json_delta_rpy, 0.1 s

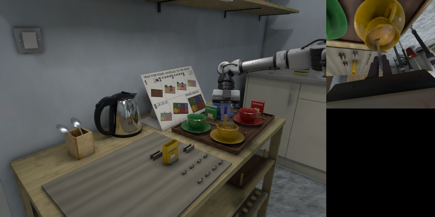R 710 -96 121, -44 37 -82, -64 -77 0, 10. Base. Camera 114 521 461, 83 -45 -34, -48 -88 -1

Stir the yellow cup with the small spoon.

{"arm": {"position": {"x": -4.0, "y": -9.8, "z": 0.1}, "grip": 0.00}}
